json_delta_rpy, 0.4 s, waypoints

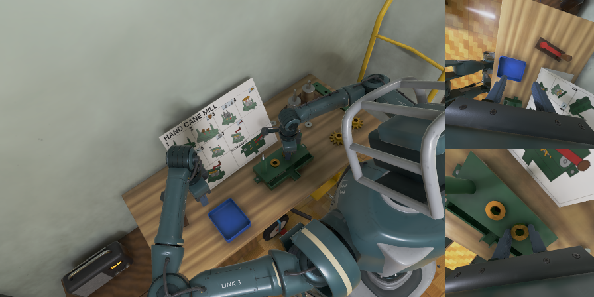R 438 -67 49, 0 -1 -100, 84 -55 0, 34. L 399 330 256, 0 0 -100, 100 3 0, 52. Base. Camera -23 404 1053, 53 -23 -82, -57 -81 -14

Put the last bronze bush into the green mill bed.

{"right": {"position": {"x": -0.2, "y": 0.5, "z": -14.6}, "grip": 0.00}, "left": {"position": {"x": 0.0, "y": 0.0, "z": 0.3}, "rotation": {"roll": 0.0, "pitch": 0.1, "yaw": 0.0}}}
